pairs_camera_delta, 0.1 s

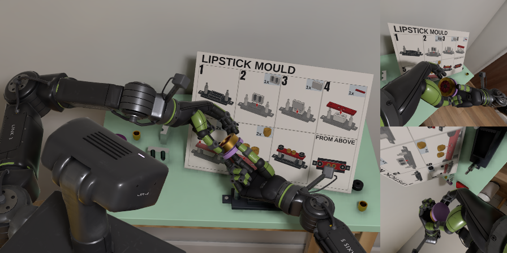R 96 53 1302, -69 -72 -11, -38 22 90, 50, tips 15 14 124, 24 78 125, 7 78 125, -10 43 56, -22 42 51. L 77 29 1298, 67 73 14, -40 51 -76, 58, tips 15 -10 124, 24 -83 125, 7 -83 125, -10 -40 66, -21 -40 59. Base. Camera 1152, 2 -71 -70

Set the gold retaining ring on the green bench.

R: position x=+0 y=+0 z=+0 grip=-15 thumb thumb_x=+4 thumb_y=+46 thumb_z=-16 index index_x=-4 index_y=-25 index_z=-5 middle middle_x=-1 middle_y=-23 middle_z=-8 ring ring_x=+0 ring_y=+0 ring_z=+0 little little_x=+1 little_y=+0 little_z=+0 | L: position x=+0 y=+1 z=+0 rotation rx=+19.3 ry=+20.9 rz=+3.9 grip=-9 thumb thumb_x=+0 thumb_y=-5 thumb_z=+0 index index_x=+0 index_y=+5 index_z=+0 middle middle_x=+0 middle_y=+5 middle_z=+0 ring ring_x=+0 ring_y=+0 ring_z=+0 little little_x=+0 little_y=+0 little_z=+0 | base forward=+0 left=+0 turn_left=+0.0
